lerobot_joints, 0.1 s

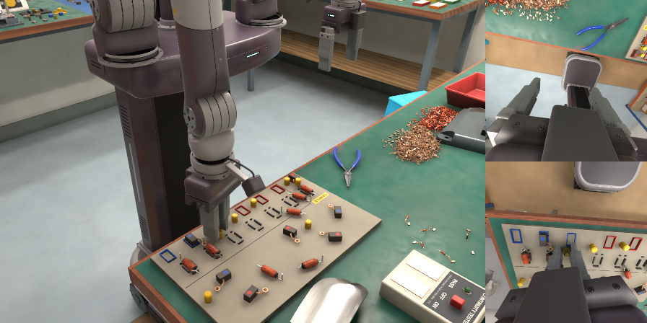R joints 10 36 30 106 0 8 155, 381 -248 32, 0 0 -100, -25 97 0, 19. L joints 7 2 16 138 0 25 -7, 288 215 202, -1 0 -100, 0 -100 0, 94. Torso joints 686. Base. Camera 819 -596 526, -61 58 -54, 69 72 -1
{"right_j1.pos": 10.4, "right_j2.pos": 36.3, "right_j3.pos": 30.1, "right_j4.pos": 105.6, "right_j5.pos": -0.1, "right_j6.pos": 7.9, "right_j7.pos": 155.0, "right_grip.pos": 20, "left_j1.pos": 6.8, "left_j2.pos": 1.9, "left_j3.pos": 16.1, "left_j4.pos": 137.8, "left_j5.pos": 0.3, "left_j6.pos": 24.5, "left_j7.pos": -7.1, "left_grip.pos": 100, "t1.pos": 686.3, "forward.pos": 0.0, "left.pos": 0.0, "turn_left.pos": 0.0}

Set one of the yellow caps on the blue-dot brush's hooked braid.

{"right_j1.pos": 10.4, "right_j2.pos": 36.4, "right_j3.pos": 30.0, "right_j4.pos": 105.5, "right_j5.pos": -0.1, "right_j6.pos": 8.1, "right_j7.pos": 155.0, "right_grip.pos": 7, "left_j1.pos": 6.8, "left_j2.pos": 1.9, "left_j3.pos": 16.1, "left_j4.pos": 137.8, "left_j5.pos": 0.3, "left_j6.pos": 24.5, "left_j7.pos": -7.1, "left_grip.pos": 100, "t1.pos": 686.3, "forward.pos": -0.2, "left.pos": -0.2, "turn_left.pos": 0.0}
